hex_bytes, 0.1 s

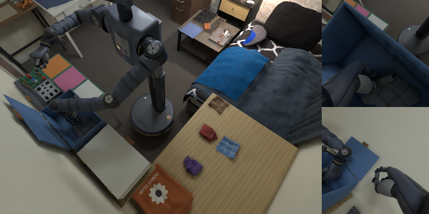R -725 796 645, -17 79 -59, -21 -62 -76, 0, tips 32 78 95, 29 109 121, 5 40 64, -10 37 59, -22 37 54. L -558 1020 399, 35 83 -43, 53 -56 -64, 0, tips 14 -41 125, 21 -54 127, 3 -51 125, -13 -50 122, -28 -52 109. Base. Camera 1310, -3 90 44, 100 3 0

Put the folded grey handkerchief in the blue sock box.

800800800800800800FFF8008008008008008008008008008008008008008008008087F47F3800800800F2C8067AE80A7FF84C8028028507FD80085A80280185A7FF800800800
